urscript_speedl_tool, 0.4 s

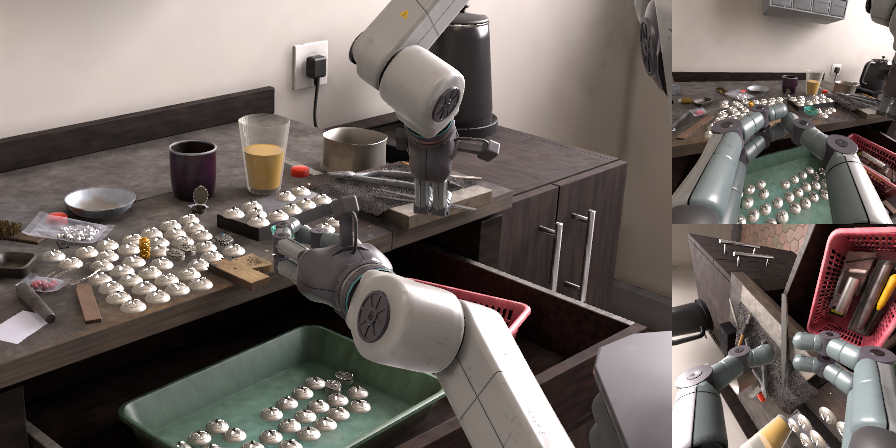R 151 484 1413, 18 74 65, -19 68 -71, 16, tips 0 -17 129, 12 16 131, -12 16 130. L -28 434 1098, -42 2 91, 91 0 42, 0, tips 0 5 145, 12 -5 146, -12 -4 146. Camera 540, 1 36 93, 100 -2 0

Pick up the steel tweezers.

speedl(in_tool([0.041, 0.019, 0.038, 0.87, -0.01, 0.00]), a=5) # right
rq_move(223) # right
set_thumb([0.000, 0.000, 0.000]) # right
set_index([0.000, 0.000, 0.000]) # right
set_middle([0.000, 0.000, 0.000]) # right
speedl(in_tool([0.000, 0.000, 0.000, 0.00, 0.00, 0.00]), a=5) # left
rq_move(255) # left
set_thumb([0.000, 0.000, 0.000]) # left
set_index([0.000, 0.000, 0.000]) # left
set_middle([0.000, 0.000, 0.000]) # left
